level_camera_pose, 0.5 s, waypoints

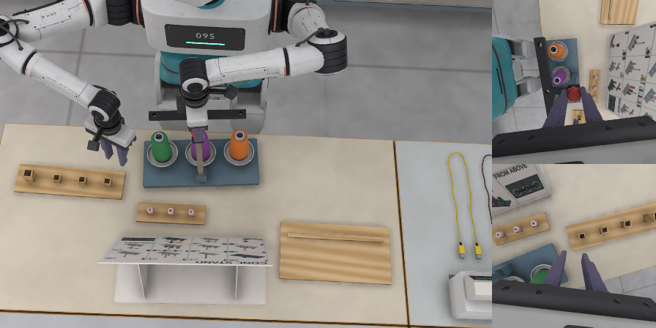R -310 1547 724, -4 100 -8, -89 0 46, 36. L -72 1367 718, 0 100 -1, 12 -1 -99, 30. Base. Camera 1677, 3 91 42, 100 -4 0
R422887431496600492411500546036 L482842430500600499512499401030 B500500500

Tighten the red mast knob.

R423887431 L482842430500600500421500439024
